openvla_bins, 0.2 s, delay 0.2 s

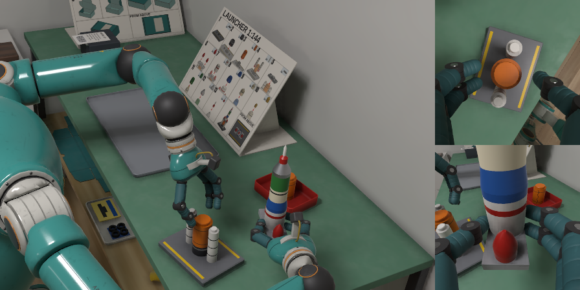R 118 160 1243, -18 -33 92, 98 -5 18, 36, tips 0 -28 145, 12 26 147, -12 25 146. L -33 140 1297, 26 91 33, -58 42 -70, 59, tips 0 39 146, 12 -37 146, -12 -37 147. Base. Camera 1742, 6 -83 -55

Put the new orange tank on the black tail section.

116 125 132 129 113 118 43 128 128 128 128 128 128 128 128 128 126 111 138 124 131 123 121 128 128 128 128 128 128 128 128 128 128 128 128
